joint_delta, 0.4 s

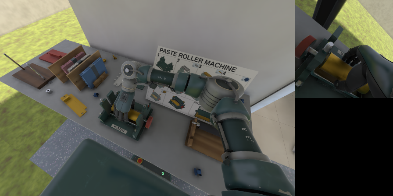R joints 79 -9 -93 85 -64 86 89, 282 211 60, -1 2 -100, -100 -3 1, 55, tips 15 11 124, 21 81 125, 5 81 125, -13 82 122, -27 79 110. Torso joints 637. Base. Head 25 57. Camera 115 30 547, 50 23 -84, 43 -90 0

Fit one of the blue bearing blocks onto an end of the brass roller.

R505499504502504502504508t500496500i500505500m500505500r500505500l500509500 B500500500
